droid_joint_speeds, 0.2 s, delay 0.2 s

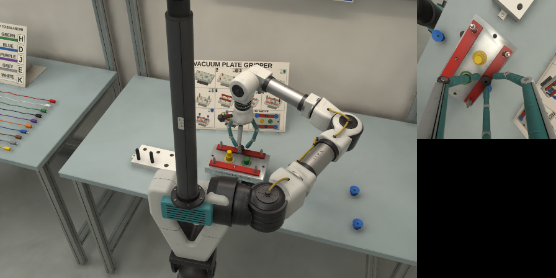R joints 96 36 -82 102 -87 98 -115, 489 -72 117, 1 0 -100, 100 1 1, 36, tips 0 -24 200, 21 12 199, -21 12 200. Torso joints 306. Base. Camera -662 -225 1246, 71 17 -68, 22 -98 -2

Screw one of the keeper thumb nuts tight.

[-0.03, 0.01, 0.05, -0.01, -0.01, 0.03, -1.34, 0.88, 0.000, 0.015, 0.000, -0.036, -0.021, -0.004, 0.013, -0.011, 0.000, 0.000, 0.000, 0.000, 0.00]
